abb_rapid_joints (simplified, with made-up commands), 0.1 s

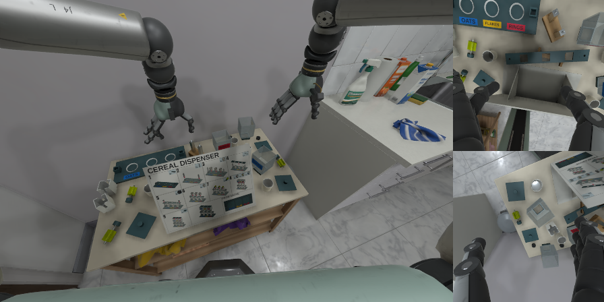R joints 139 30 -135 89 -75 41 47, 572 -274 389, 0 0 -100, 0 100 0, 126, tips 0 -75 145, 23 74 147, 0 74 147, -23 74 147. L joints 132 19 -129 94 -67 33 -93, 574 160 332, 5 8 -100, 33 -94 -5, 92, tips 0 58 146, 23 -99 132, 0 -51 147, -23 -99 132. Torso joints 734. Base. Head -3 48. Camera 135 -5 709, 66 -4 -75, -6 -100 0
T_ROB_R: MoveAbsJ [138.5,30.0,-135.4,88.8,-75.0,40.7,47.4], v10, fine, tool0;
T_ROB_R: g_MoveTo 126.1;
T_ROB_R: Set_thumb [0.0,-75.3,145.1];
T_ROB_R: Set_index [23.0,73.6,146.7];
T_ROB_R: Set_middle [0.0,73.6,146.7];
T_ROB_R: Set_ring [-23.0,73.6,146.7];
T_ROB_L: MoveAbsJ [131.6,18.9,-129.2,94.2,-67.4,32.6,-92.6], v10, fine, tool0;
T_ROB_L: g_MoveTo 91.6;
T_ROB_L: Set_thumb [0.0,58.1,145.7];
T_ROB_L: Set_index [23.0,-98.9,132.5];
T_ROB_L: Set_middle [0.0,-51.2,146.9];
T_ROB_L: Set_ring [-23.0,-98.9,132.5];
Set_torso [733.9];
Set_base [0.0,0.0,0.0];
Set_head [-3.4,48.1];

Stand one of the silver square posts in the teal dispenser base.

T_ROB_L: MoveAbsJ [125.0,14.0,-129.8,86.7,-66.5,28.4,-85.7], v300, fine, tool0;
T_ROB_L: g_MoveTo 75.8;
T_ROB_L: Set_thumb [0.0,51.1,144.7];
T_ROB_L: Set_index [23.0,-102.8,128.7];
T_ROB_L: Set_middle [0.0,-40.2,146.9];
T_ROB_L: Set_ring [-23.0,-102.8,128.7];
Set_base [-0.1,-0.1,0.0];
Set_head [-3.4,47.9];
